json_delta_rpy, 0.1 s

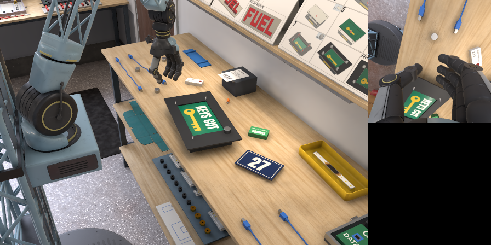R 534 340 112, 0 0 -100, 92 39 0, 36, tips 0 -30 176, 30 28 178, 0 28 178, -30 28 178. Camera 98 -1019 869, 29 77 -57, 93 -37 -2

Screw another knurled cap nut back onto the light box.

{"arm": {"position": {"x": -4.5, "y": 18.1, "z": -7.6}, "rotation": {"roll": 0.2, "pitch": -0.2, "yaw": 9.3}}}
